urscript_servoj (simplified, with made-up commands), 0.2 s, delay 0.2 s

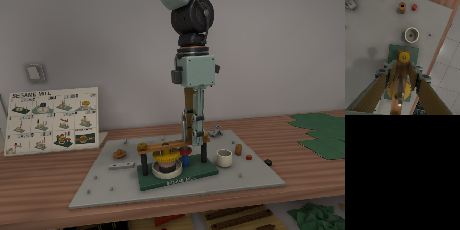R joints 60 38 104 0 38 20, 410 -656 129, 0 0 -100, -99 -17 0, 34. Torso joints 160. Base. Camera -128 -547 372, 95 -7 -30, -10 -99 -6
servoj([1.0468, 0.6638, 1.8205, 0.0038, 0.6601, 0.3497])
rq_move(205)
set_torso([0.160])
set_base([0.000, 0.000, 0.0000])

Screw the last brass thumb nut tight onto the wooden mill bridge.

servoj([1.0484, 0.6622, 1.8241, 0.0035, 0.6570, 0.3183])
rq_move(185)
set_base([0.000, 0.000, 0.0001])
